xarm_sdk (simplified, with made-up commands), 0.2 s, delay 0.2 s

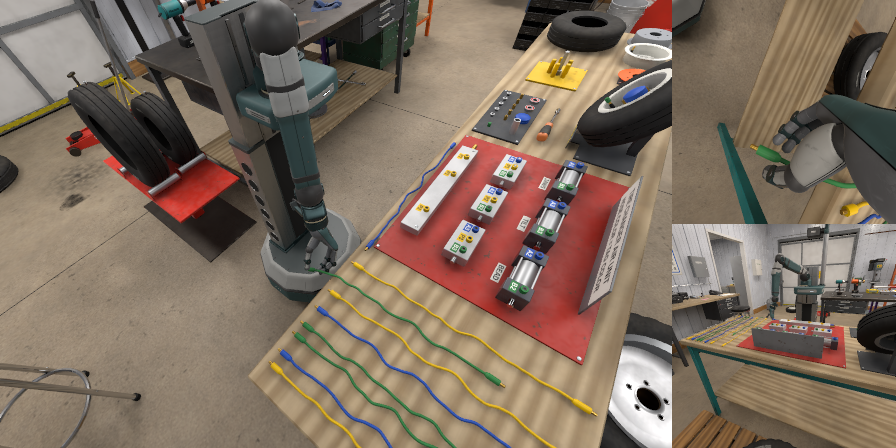R 424 -308 805, 2 -74 -67, 54 57 -62, 28, tips 15 25 124, 24 68 125, 6 68 125. Base. Camera 811 -578 1570, -45 44 -78, 77 63 -8
arm.set_servo_cartesian([424.2, -308.3, 805.4, -137.2, 24.3, 157.8])
arm.set_gripper_position(244)
arm.move_thumb(15.2, 25.4, 124.1)
arm.move_index(23.5, 68.0, 125.5)
arm.move_middle(6.3, 68.0, 125.0)
base.move(0.0, 0.0, 0.0)

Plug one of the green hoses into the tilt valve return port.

arm.set_servo_cartesian([425.7, -311.7, 804.3, -137.3, 24.4, 157.9])
arm.set_gripper_position(191)
arm.move_thumb(15.2, 30.4, 124.1)
arm.move_index(23.5, 63.0, 125.5)
arm.move_middle(6.3, 63.0, 125.0)
